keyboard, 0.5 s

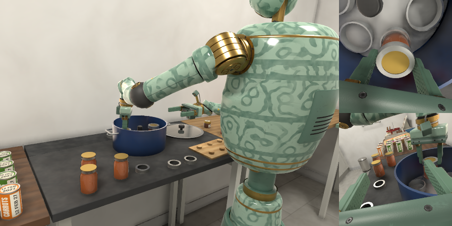R 51 286 1151, -82 1 -58, -58 0 82, 90. L -193 380 1119, -4 100 -1, 6 0 -100, 58. Base. Camera 479, 1 25 97, 100 -6 0

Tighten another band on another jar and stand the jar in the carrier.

L> r1 z12
